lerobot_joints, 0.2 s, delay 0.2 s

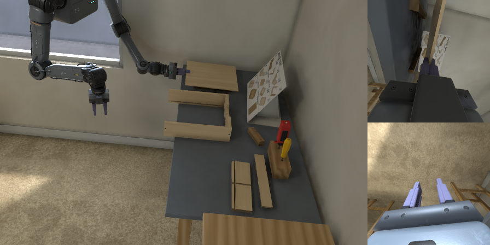R joints -10 11 -1 115 35 -109 24, 357 -322 100, -1 1 -100, 82 57 0, 40. L joints 7 16 -36 61 52 6 126, 579 332 61, 94 33 -2, 2 1 100, 5. Torso joints 532. Base. Camera 1214 -1556 1192, -25 75 -61, 92 37 8
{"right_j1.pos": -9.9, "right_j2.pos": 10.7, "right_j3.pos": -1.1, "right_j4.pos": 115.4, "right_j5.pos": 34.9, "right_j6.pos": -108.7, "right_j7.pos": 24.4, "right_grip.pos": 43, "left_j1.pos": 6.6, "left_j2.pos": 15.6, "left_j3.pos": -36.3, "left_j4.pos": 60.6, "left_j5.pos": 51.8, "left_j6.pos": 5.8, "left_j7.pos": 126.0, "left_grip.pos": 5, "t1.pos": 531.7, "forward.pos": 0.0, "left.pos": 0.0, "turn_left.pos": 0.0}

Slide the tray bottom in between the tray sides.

{"right_j1.pos": -10.0, "right_j2.pos": 10.6, "right_j3.pos": -1.2, "right_j4.pos": 115.5, "right_j5.pos": 34.9, "right_j6.pos": -108.6, "right_j7.pos": 24.5, "right_grip.pos": 43, "left_j1.pos": 3.8, "left_j2.pos": 15.2, "left_j3.pos": -41.4, "left_j4.pos": 75.3, "left_j5.pos": 58.0, "left_j6.pos": -0.5, "left_j7.pos": 115.9, "left_grip.pos": 0, "t1.pos": 531.3, "forward.pos": 0.1, "left.pos": -0.2, "turn_left.pos": 0.0}
